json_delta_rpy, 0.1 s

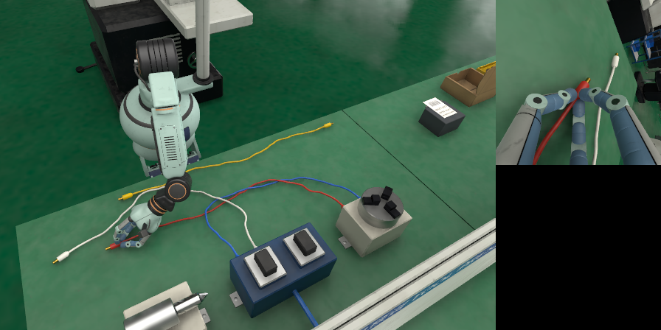R 467 -309 19, -1 -79 -61, -88 -28 38, 6, tips 0 -11 146, 9 5 147, -9 6 147. Base. Camera 1093 -252 951, -58 34 -74, 48 88 3

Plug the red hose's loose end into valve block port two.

{"arm": {"position": {"x": 0.2, "y": 0.1, "z": 5.8}, "grip": 0.00}}
